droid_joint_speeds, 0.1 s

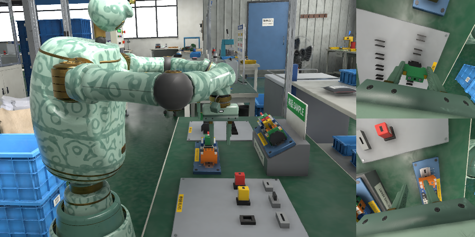R joints 100 29 -91 99 -126 108 127, 509 -103 92, 0 0 -100, -100 1 0, 41. L joints 93 59 -84 113 121 -111 -1, 473 278 81, 0 1 -100, -100 1 0, 55. Torso joints 244. Base. Camera 445 -1066 427, -7 96 -26, 100 7 -3

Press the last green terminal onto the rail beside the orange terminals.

[-0.03, 0.48, -0.08, -0.15, 0.05, -0.16, -0.54, 0.63, 0.15, -0.65, -0.13, -0.03, 0.07, -0.02, 0.63, 0.59, -0.001, 0.000, 0.000, 0.00]
